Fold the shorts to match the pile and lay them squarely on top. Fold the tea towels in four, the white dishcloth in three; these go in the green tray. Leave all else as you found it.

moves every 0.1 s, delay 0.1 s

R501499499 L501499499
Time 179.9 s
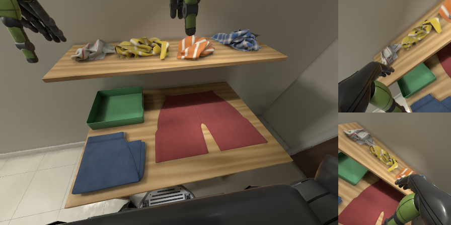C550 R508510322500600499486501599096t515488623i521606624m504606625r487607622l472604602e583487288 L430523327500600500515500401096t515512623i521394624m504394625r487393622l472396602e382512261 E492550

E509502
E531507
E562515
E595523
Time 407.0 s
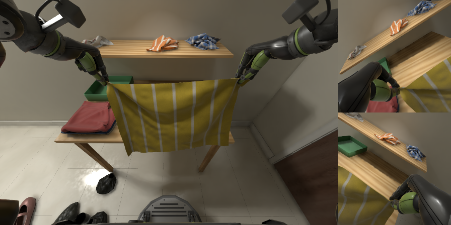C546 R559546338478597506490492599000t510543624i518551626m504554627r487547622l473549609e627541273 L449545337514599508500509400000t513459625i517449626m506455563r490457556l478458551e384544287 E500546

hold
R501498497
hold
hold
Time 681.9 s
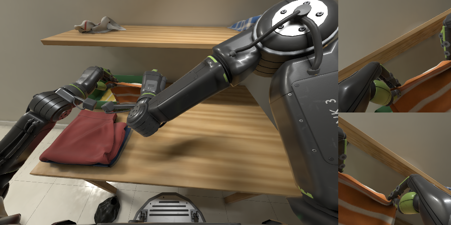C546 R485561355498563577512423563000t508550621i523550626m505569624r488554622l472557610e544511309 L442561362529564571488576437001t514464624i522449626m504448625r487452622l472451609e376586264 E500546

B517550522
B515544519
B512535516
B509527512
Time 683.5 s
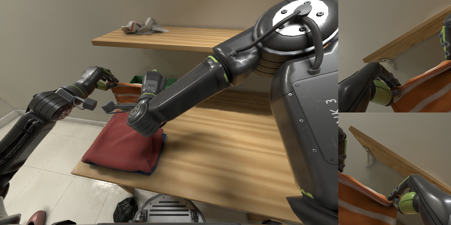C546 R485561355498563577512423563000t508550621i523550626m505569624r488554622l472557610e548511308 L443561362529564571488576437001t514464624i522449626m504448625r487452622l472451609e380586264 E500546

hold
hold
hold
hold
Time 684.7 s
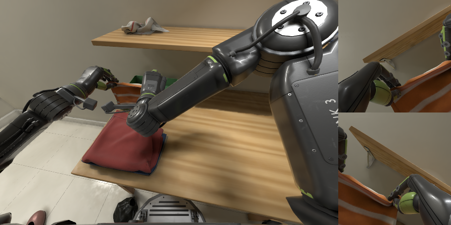C546 R485561355498563577512423563000t508550621i523550626m505569624r488554622l472557610e548511308 L443561363529564572488577437001t514464624i522449626m504448625r487452622l472451609e374574262 E500546

Le492475496
Le493478496
Le495480497
Le496482497
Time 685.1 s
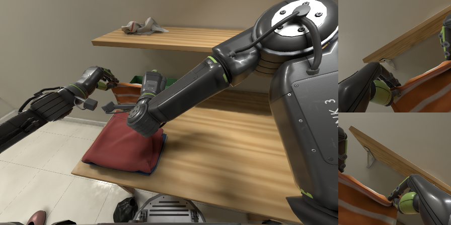C546 R485561355498563577512423563000t508550621i523550626m505569624r488554622l472557610e548511308 L443561363529563572488577437001t514464624i522449626m504448625r487452622l472451609e372565262 E500546

hold
hold
L500500499
hold
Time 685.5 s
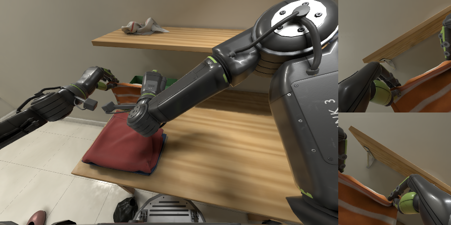C546 R485562355498563577512423563000t508550621i523550626m505569624r488554622l472557610e548511308 L443561363529564571488577437001t514464624i522449626m504448625r487452622l472451609e371563261 E500546

hold
R502499507501500500500e504507504 L501499507501500500500
R503499516503500500500e505509505 L502499515503499499500
R504500521504500499500e504506503 L503500520503499499500e506508514
R504499522504499499500 L502500521503500500500
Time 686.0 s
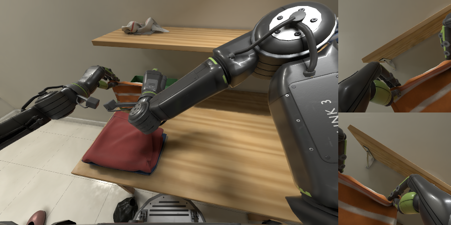C546 R485561359498561579511422561000t508550621i523550626m505569624r488554622l472557610e549513310 L443561367529562573489578439001t514464624i522449626m504448625r487452622l472451609e373566266 E500546

R505499524504499500500 L503499522504500500500
R505500525505500500500 L504500524505499499500
R505501526505500499500 L504501526505499499500
R506501527504499499500 L504502526505499499500
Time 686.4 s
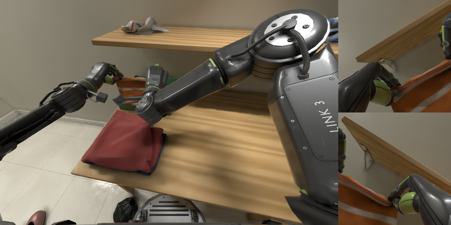C546 R487562370499556583510418556000t508550621i523550626m505569624r488554622l472557610e550516311 L444562378529557577490582443001t514464624i522449626m504448625r487452622l472451609e378571274 E500546

R506502527504500499500 L504502526505500499500
R506503525504500500500 L504503525504500499500
R506504523504500500500 L504505523503500500500
R506505522504500500500e495507503 L504505521503500500500
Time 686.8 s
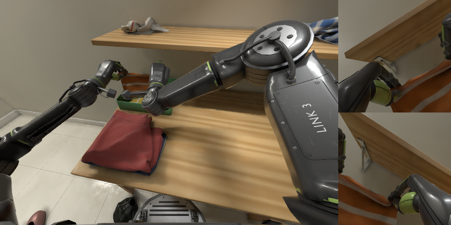C546 R489563382499552586509415552000t508550621i523550626m505569624r488554622l472557610e550520312 L446564390530552580491585448001t514464624i522449626m504448625r487452622l472451609e384578281 E500546

R505505520503500500500e491504501 L504504520504499499500
R504504517503500499500e491502500 L503504517503499499500
R504502509e494502500 L502503509
R502499502e498501500 L501499502501500500500
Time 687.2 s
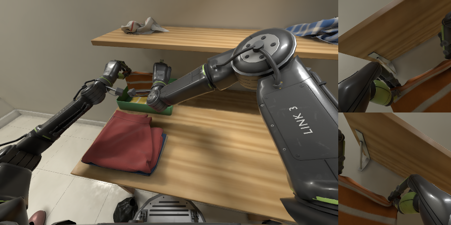C546 R490566391500548588508413548000t508550621i523550626m505569624r488554622l472557610e547521312 L448567398530549582492587451001t514464624i522449626m504448625r487452622l472451609e390583286 E500546

Re499500500
R502498499
hold
hold
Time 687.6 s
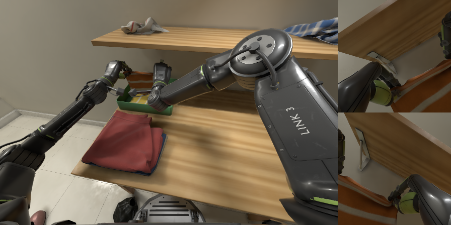C546 R490566391500548588508412548000t508550621i523550626m505569624r488554622l472557610e546521313 L448567398530548582492587452001t514464624i522449626m504448625r487452622l472451609e390583286 E500546

L500498499
hold
hold
hold
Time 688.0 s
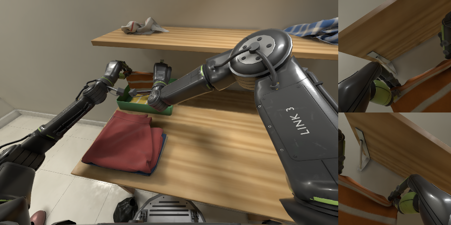C546 R490566391500548588508412548000t508550621i523550626m505569624r488554622l472557610e546521312 L448567398530548582492587452001t514464624i522449626m504448625r487452622l472451609e390583286 E500546

hold
hold
hold
hold
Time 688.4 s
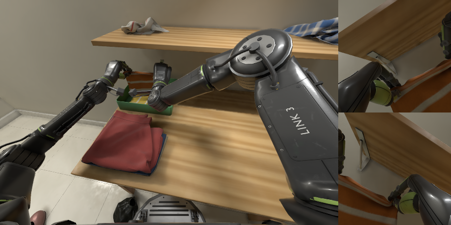C546 R490566391500548588508413548000t508550621i523550626m505569624r488554622l472557610e546521312 L448567398530548582492587452001t514464624i522449626m504448625r487452622l472451609e390583286 E500546

hold
hold
hold
hold
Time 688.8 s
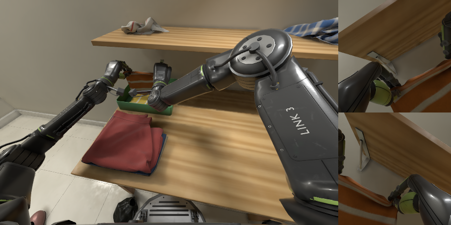C546 R490566391500548588508413548000t508550621i523550626m505569624r488554622l472557610e546521312 L448567398530548582492587452001t514464624i522449626m504448625r487452622l472451609e390583286 E500546

hold
hold
hold
hold
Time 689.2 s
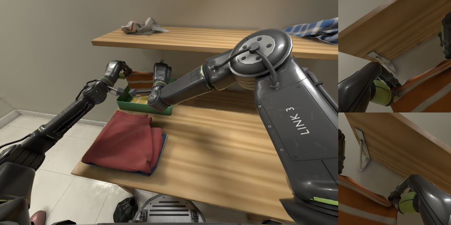C546 R490566391500548588508413548000t508550621i523550626m505569624r488554622l472557610e546521312 L448567398530548582492587452001t514464624i522449626m504448625r487452622l472451609e390583286 E500546

hold
hold
hold
hold
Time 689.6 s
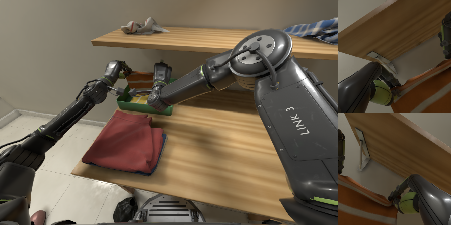C546 R490566391500548588508413548000t508550621i523550626m505569624r488554622l472557610e546521312 L448567398530548582492587452001t514464624i522449626m504448625r487452622l472451609e390583286 E500546

hold
hold
hold
hold
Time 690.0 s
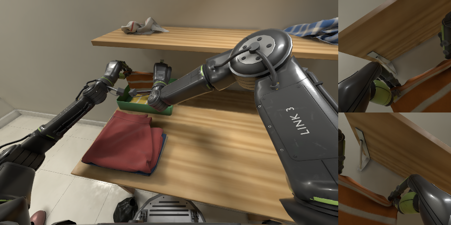C546 R490566391500548588508413548000t508550621i523550626m505569624r488554622l472557610e546521312 L448567398530548582492587452001t514464624i522449626m504448625r487452622l472451609e390583286 E500546

hold
hold
hold
hold
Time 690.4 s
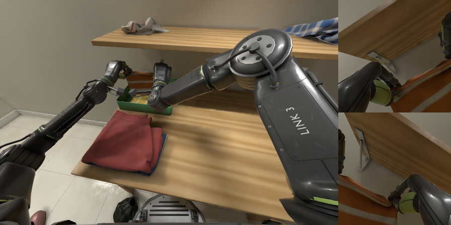C546 R490566391500548588508413548000t508550621i523550626m505569624r488554622l472557610e546521312 L448567398530548582492587452001t514464624i522449626m504448625r487452622l472451609e390583286 E500546

R503501508 L502500507
R504503516e495505501 L503502516501500500500
R506504521501500500500e492505500 L504503521
R506504522e491507501 L504504523
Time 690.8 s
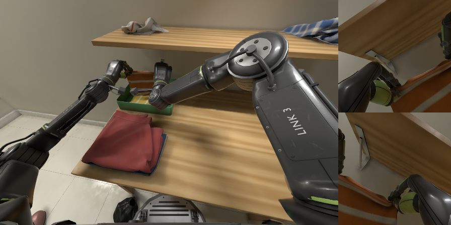C546 R491567396500548588508412548000t508550621i523550626m505569624r488554622l472557610e545523313 L449568403530548582492587452001t514464624i522449626m504448625r487452622l472451609e394584290 E500546

R506504524e491509502 L505504524501500500500
R506504526501500500500e491511502 L505504525
R506505527e491515503 L505504527
R506505526e492518504 L505504527501500500500
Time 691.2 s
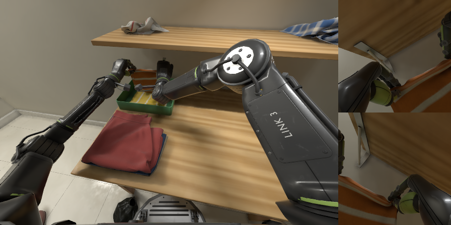C546 R493570407500547588508412547000t508550621i523550626m505569624r488554622l472557610e541527314 L451570415531547583492588453001t514464624i522449626m504448625r487452622l472451609e403584297 E500546

R506503525e492517503 L505503525
R506503523e493518503 L504503523
R505502520e494519503 L503501521
R504502517e493518502 L503502517
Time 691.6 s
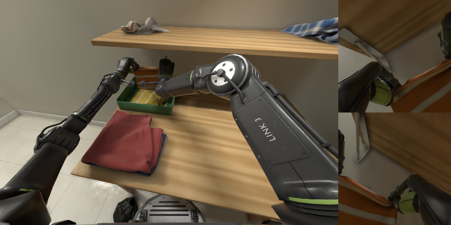C546 R495572418500547588508412547000t508550621i523550626m505569624r488554622l472557610e538535315 L452573426531547583492588453001t514464624i522449626m504448625r487452622l472451609e413582305 E500546

R503500510501500501500 L502500509
L501498502
hold
hold
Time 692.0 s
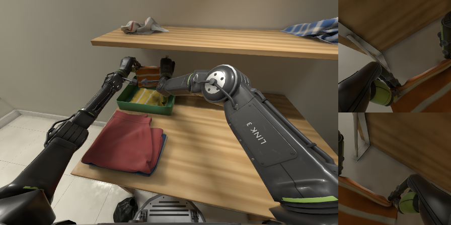C546 R496573422500546589508412546000t508550621i523550626m505569624r488554622l472557610e537538315 L453574430531547583492588453001t514464624i522449626m504448625r487452622l472451609e416581306 E500546

hold
R502500498
R501503496498500500500 L500502496499499501500
R501505493496500500500e505500502 L500505493497499501500
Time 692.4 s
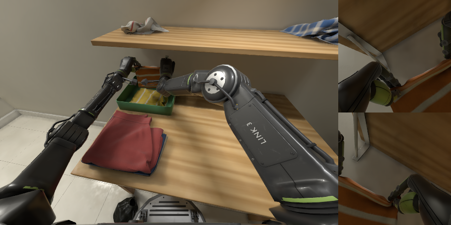C546 R496574422500547588508412546000t508550621i523550626m505569624r488554622l472557610e537537315 L453574429531547583492588453001t514464624i522449626m504448625r487452622l472451609e416581306 E500546

R500507491496500501500e507500501 L499506491495500501500
R501507491496500501500e507500501 L499506491495501501500
R500507491495500501500e507499501 L499507491495500501500
R500507491495500501500e508500501 L499508490495500501500
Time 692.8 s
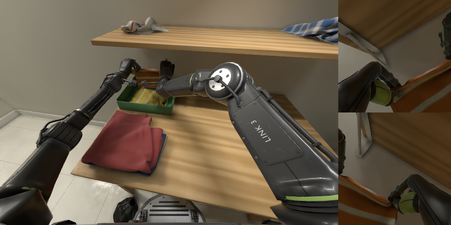C546 R495577418499553585509415552000t508550621i523550626m505569624r488554622l472557610e540536316 L452577426530553579491584447001t514464624i522449626m504448625r487452622l472451609e410579304 E500546

R500507490495500501500e510502502 L499507489495500501500
R500508489494500500500e511504503 L499508489494500501500
R500507489494500501500e512503502 L499507488494500501500
R499509488494499501500e510505503 L498509488494500501500
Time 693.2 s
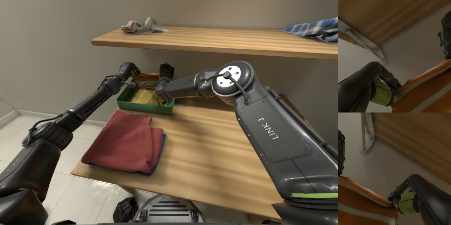C546 R494581414499560580510420559000t508550621i523550626m505569624r488554622l472557610e545537317 L452581422529560575490580441001t514464624i522449626m504448625r487452622l472451609e404576302 E500546

R499509488494500501500e511506502 L498508488494500501500
R500509487494500501500e511508503 L499509487494501502500
R500509487494500501500e511507502 L499509487493501502500
R499509487493500501500 L498509487492500501500
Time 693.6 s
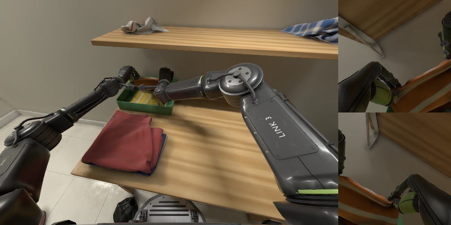C546 R494586409497567574512426566000t508550621i523550626m505569624r488554622l472557610e550539318 L451586416528567569488574434001t514464624i522449626m504448625r487452622l472451609e399571299 E500546

R499510487492500502500 L498510486492500501500
R499509487492500502500 L498510486492500502500
R499509486492499501500 L498509486492500502500
R500509487492500501500 L499509486492500502500
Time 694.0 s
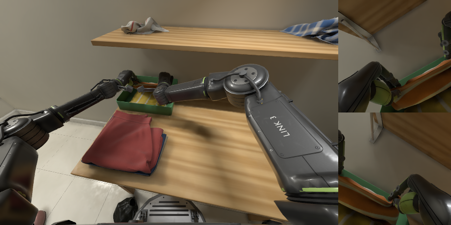C546 R492591403496575566513435575000t508550621i523550626m505570624r488554622l472557610e552538318 L450591410526575561487565425001t514464624i522449626m504448625r487452622l472451609e394565298 E500546

R499509487492500502500 L498509487492500502500e495479500
R499509487492500502500 L498509488491500501500e496479500
R499509488492500501500m500497499 L498508487491500501500
R499509488492500501500 L499509487491500502500
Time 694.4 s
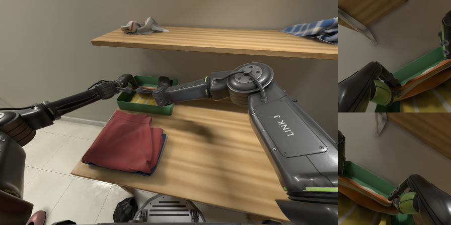C546 R491596397494582556515445582000t508550621i523550626m505570624r488554622l472557610e553538318 L449596405525582551487555418001t514464624i522449626m504448625r487452622l472451609e392557297 E500546

R500508488492500501500 L499508488492500502500
R500507489492500501500 L499507489492501502500
R500506489492500502500 L499507489492501502500
R500506489493500501500 L499506489493500502500
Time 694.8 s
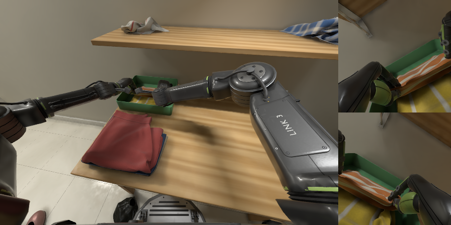C546 R490600392492589546516456588000t508550621i523550626m505570624r488554622l472557610e554538318 L448600400523589540485544412001t514464624i522449626m504448625r487452622l472451609e391551297 E500546

R500506490493500501500 L499506490493500502500
R499506490493500501500 L499505491493500501500
R500505491494500501500 L499504491494500501500
R500505491494499501500 L499504490494500501500
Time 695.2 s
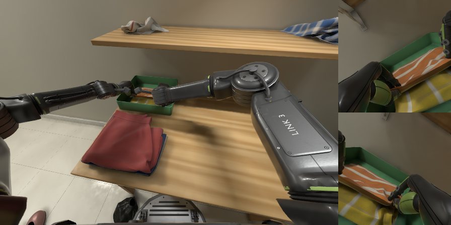C546 R490604388491593536516466592000t508550621i523550626m505570624r488554622l472557610e555538318 L447604395521593531484534407001t514464624i522449626m504448625r487452622l472451609e391548297 E500546

R500505491494499501500 L499504491494500501500
R500504492494500501500 L500504492494500501500e503491502
R501502495 Le503492502
L501499498499501501500
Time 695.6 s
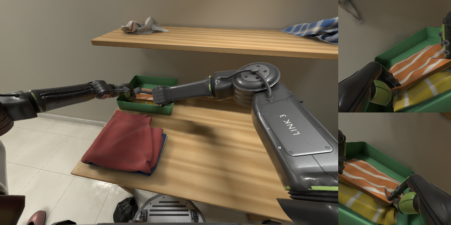C546 R489606384489595528516474595000t508550621i523550626m505570624r488554622l472557610e556538318 L446606392520595522484526405001t514464624i522449626m504448625r487452622l472451609e392544297 E500546

hold
hold
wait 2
R501499498499500500500 L501499498
R501500496 L500500496499500500500
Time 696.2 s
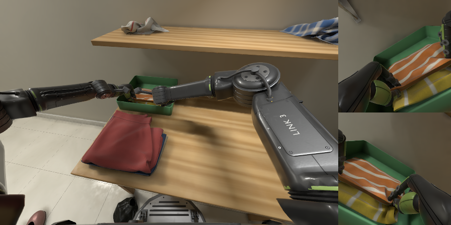C546 R489606384489595528516474595000t508550621i523550626m505570624r488554622l472557610e556538318 L446607391520596522483525405001t514464624i522449626m504448625r487452622l472451609e392544297 E500546

R501500495499500501500 L500500495
R501500495498500501500 L500499495499500501500
R501500495 L500499495498500501500
R500499496499500500500 L500500496
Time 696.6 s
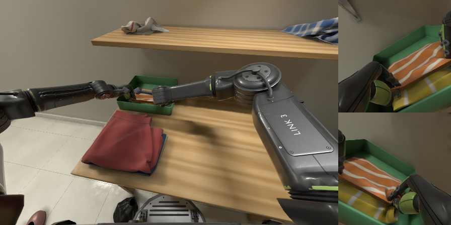C546 R489607382488596525517477596000t508550621i523550626m505570624r488554622l472557610e556538318 L446607390519596520483524404001t514464624i522449626m504448625r487452622l472451609e391544296 E500546

R500499497 L500500497
hold
hold
hold
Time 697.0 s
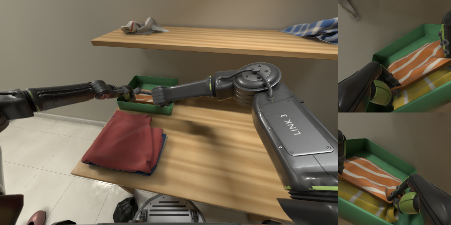C546 R489607382488596525517477596000t508550621i523550626m505570624r488554622l472557610e556538318 L446607389519596519483523404001t514464624i522449626m504448625r487452622l472451609e391544296 E500546

hold
R502499498t509518491i496483492 Lt504471488i497518492r500500499
Rt508507497i497492496m500498500r500504500l500503500 L500498498t503481493i498509496m500500499r500495500l499495501
Rt507488502i499507500m500498501r500508500l499509500 Lt501498498i499493500m500490500r500488500l499486501
R501499498t507476504i499517500r500511500l500511500 L500499498t501509500i500484500m500485501r500485500l500481500
R501499497t508474504i499517501m499499501r500509500l501509500 L499499498t500513501i499484499m500486501r500484500l501485499
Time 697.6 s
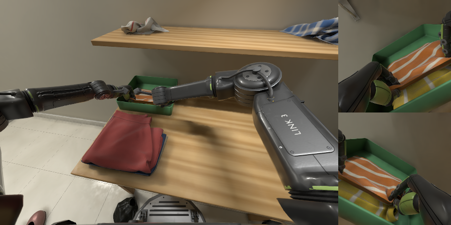C546 R489607381489596525517477596006t512541622i522556626m505568625r488562622l471564610e557538318 L446607389519596519483523404008t515464623i521443626m504439625r487442622l471438610e391544296 E500546

R501498497t505480502i499514499r500507500l501506500 L501498497m500492500
Rt501493500i499505499 Lt500505501i500496500l501497499
R500498498t499500500 L501498498t500501500
R500498498t499502500i500499500 L501498498
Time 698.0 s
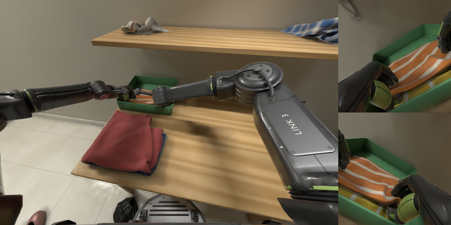C546 R489607381489596525517477596029t515524624i521569625m504568625r488569622l472570610e557538318 L445607388519596519483523404028t515475625i521432626m504432625r487432622l472430609e390544295 E500546

R500498498 L501498498
R501498498t500501500 L501498498
R501498498 L501498498
L501498498
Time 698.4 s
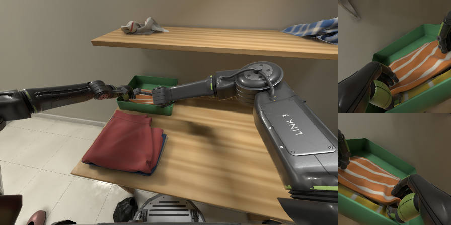C546 R489607380488596525517477596027t515526624i521568625m504568625r488569622l472570610e557537318 L445607388519596519483522404027t515474625i521432626m504432625r487431622l473430609e390543295 E500546

hold
hold
R503493497 L499493498
R504487495 L496487497
R503483495501500500500 L497483496
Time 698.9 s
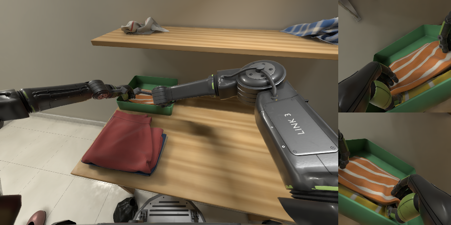C546 R490604379488596525517477596027t515526624i521568625m504568625r488569622l472570610e558535317 L444604387519596519483523404028t515474625i521432626m504432625r487431622l473430609e389542294 E500546

R502482496502500500500 L499482496501500500500
R501481497502500500500 L500480497503500500500
R501480496503500499500 L501480496504500499500
R500480493505500499500 L500480494505500499500
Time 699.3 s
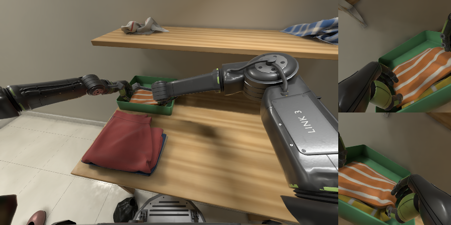C546 R490596378489595528516474595027t515526624i521568625m504568625r488569622l472570610e559531316 L444596386520595523483526405028t515474625i521432626m504432625r487431622l473430609e387540291 E500546

R499480491507500499500 L500480492507500499500
R499482490507500499500 L500481490507500499500
R499484490506500499500 L499484489506500499500
R499486490506500499500 L499486489506500499500
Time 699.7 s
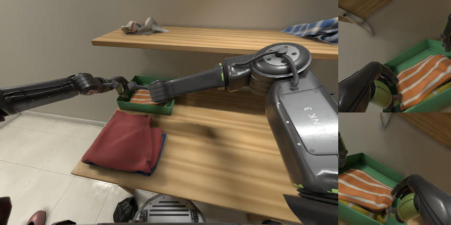C546 R489588375491592538516464592027t515526624i521568625m504568625r488569622l472570610e560526315 L443588383521592532484536408028t515474625i521432626m504432625r487431622l473430609e382541285 E500546

R500488490505500499500 L500488490505500499500e492500488
R500493493503500499500 L500492494
hold
L501499499500500500500
